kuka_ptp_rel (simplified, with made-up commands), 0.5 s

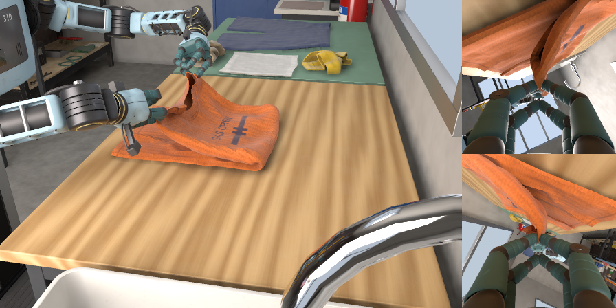R joints 59 54 -54 87 -50 60 -2, 556 -135 967, 17 91 -38, -90 -1 -43, 0, tips 19 -8 129, 19 7 128, -19 5 128, -19 -5 128. L joints 59 53 -53 85 -50 63 -3, 561 143 967, 17 -91 -38, 91 -1 42, 0, tips 19 9 129, 19 -7 128, -19 -5 128, -19 5 128. Torso joints 604. Base. Camera 901 -972 1335, -18 86 -47, 98 20 -1

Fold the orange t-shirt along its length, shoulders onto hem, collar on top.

R: PTP_REL {A1 -5.95, A2 6.23, A3 1.43, A4 10.97, A5 -2.62, A6 -8.52, A7 -7.11}
L: PTP_REL {A1 -5.88, A2 6.59, A3 1.64, A4 11.00, A5 -1.92, A6 -7.63, A7 -6.81}
